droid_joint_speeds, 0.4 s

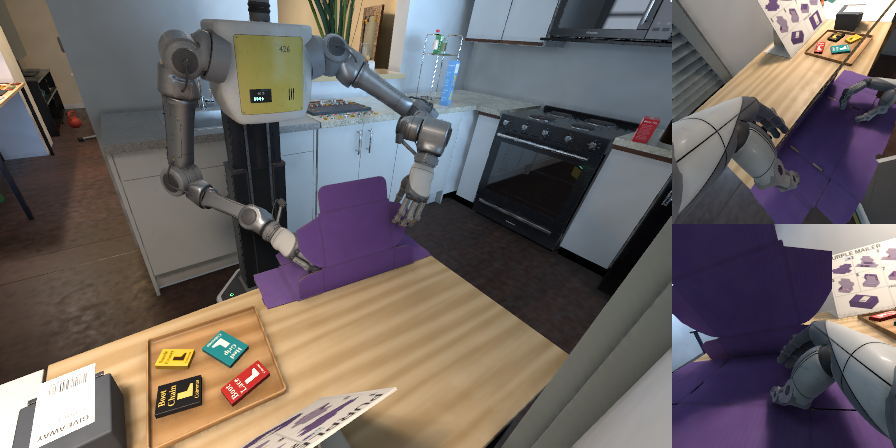R joints -12 13 -36 99 -35 -13 93, 491 -38 826, 38 71 -59, 93 -26 27, 39, tips 14 23 134, 25 78 135, 7 78 135, -11 78 131. L joints 37 51 -43 114 69 -71 28, 563 175 964, -36 -12 -93, -79 57 23, 65, tips 12 -10 134, 25 -90 135, 6 -92 135, -11 -92 131. Torso joints 830. Base. Camera 1098 -416 1397, -69 49 -53, 55 83 5

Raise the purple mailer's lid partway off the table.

[0.00, 0.00, 0.00, 0.00, 0.00, 0.00, 0.00, 0.74, 0.008, 0.066, -0.006, 0.000, -0.017, -0.004, 0.000, -0.007, -0.002, 0.009, 0.000, 0.000, -0.15, 0.08, -0.03, 0.05, 0.21, 0.10, -0.55, 0.38, 0.000, 0.000, 0.000, -0.002, -0.003, 0.000, 0.000, 0.000, 0.000, 0.000, 0.000, 0.000, 0.000, 0.000, 0.000, 0.000]
